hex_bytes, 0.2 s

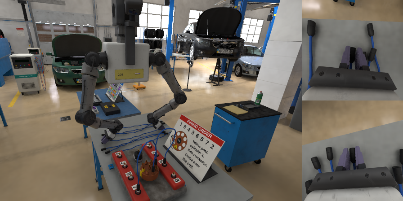R -363 814 1110, -63 72 -29, -42 0 91, 17. L 139 814 1341, 66 72 22, 31 0 -95, 17. Base. Camera 849, 1 37 93, 100 -4 0

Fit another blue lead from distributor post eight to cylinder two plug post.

88C7F775280B637807FFF8878097517FC6387F9FFF800800800
